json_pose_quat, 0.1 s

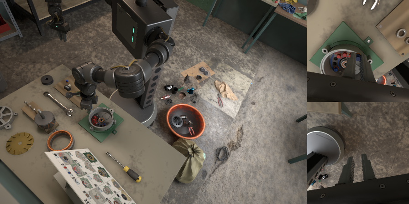R 418 -322 122, 0 0 -100, 60 -80 0, 18. L 496 251 95, 1 -1 -100, -63 -77 0, 11. Base. Camera 646 783 973, -45 -37 -81, -80 58 18
{"right": {"position": [0.418, -0.322, 0.122], "rotation": [0.000, 0.949, 0.314, 0.000], "gripper": 0.018}, "left": {"position": [0.496, 0.251, 0.095], "rotation": [0.001, 0.942, -0.337, 0.007], "gripper": 0.011}, "base": [0.000, 0.000, 0.000]}

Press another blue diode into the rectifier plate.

{"right": {"position": [0.418, -0.323, 0.122]}, "left": {"position": [0.488, 0.303, 0.106], "rotation": [0.001, 0.956, -0.292, 0.001], "gripper": 0.000}}
